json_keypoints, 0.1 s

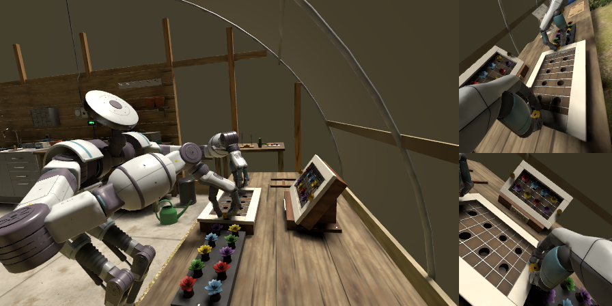R 750 -196 84, 0 1 -100, 99 15 0, 17, tips 20 40 153, 34 77 155, 9 76 154. L 749 129 85, 0 1 -100, -66 75 1, 17, tips 22 -41 152, 33 -77 154, 9 -78 154. Base. Camera 951 -925 445, -22 96 -18, 98 21 -6
{"right": {"points": [750.6, -197.1, 204.1, 732.1, -199.2, 84.2, 768.2, -193.6, 84.1], "thumb": [20.1, 39.8, 152.9], "index": [34.0, 77.0, 154.6], "middle": [9.1, 76.4, 153.5]}, "left": {"points": [748.9, 127.1, 204.8, 737.4, 142.3, 84.9, 761.5, 114.8, 84.7], "thumb": [22.0, -41.0, 152.5], "index": [33.4, -77.5, 154.2], "middle": [8.7, -78.5, 154.0]}, "base": [0.0, 0.0, 0.000]}

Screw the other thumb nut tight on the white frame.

{"right": {"points": [750.4, -193.9, 205.2, 739.5, -191.8, 85.3, 760.8, -196.8, 85.2], "thumb": [23.9, 46.4, 151.3], "index": [33.0, 73.3, 153.5], "middle": [9.1, 74.7, 152.9]}, "left": {"points": [750.1, 128.5, 206.8, 747.2, 138.9, 86.8, 754.3, 118.4, 86.8], "thumb": [22.0, -56.1, 147.4], "index": [32.4, -69.0, 151.3], "middle": [8.7, -69.9, 150.5]}}
